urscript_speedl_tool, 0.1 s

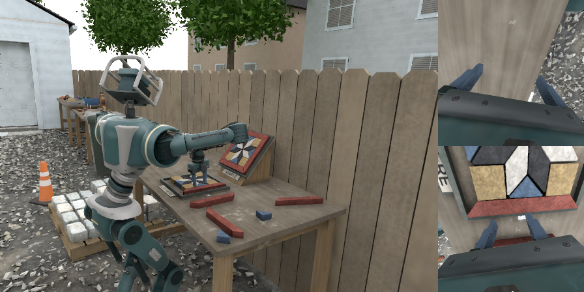R -83 546 1467, 9 99 8, 73 -12 67, 58. L -397 521 1803, 0 100 -1, -87 0 -50, 110. Base. Camera 623, 1 23 97, 100 -3 0

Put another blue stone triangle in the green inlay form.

speedl(in_tool([-0.266, 0.024, 0.006, 0.06, 0.02, -0.33]), a=5) # right
rq_move(120) # right
speedl(in_tool([0.000, 0.000, 0.000, 0.00, 0.00, 0.00]), a=5) # left
rq_move(0) # left
set_base([0.000, 0.000, 0.00])
